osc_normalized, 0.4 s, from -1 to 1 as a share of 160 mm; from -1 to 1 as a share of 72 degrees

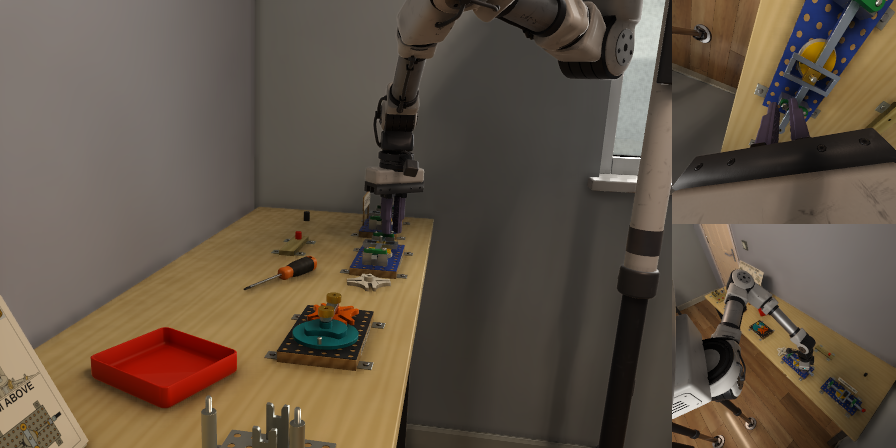R 575 82 58, 0 1 -100, 57 82 1, 15. Base. Camera 108 1233 350, 45 -87 -23, -88 -46 3

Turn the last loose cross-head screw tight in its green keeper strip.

[0.001, 0.003, 0.000, -0.002, 0.000, 0.411, 0.73, 0.000, 0.000, 0.000]
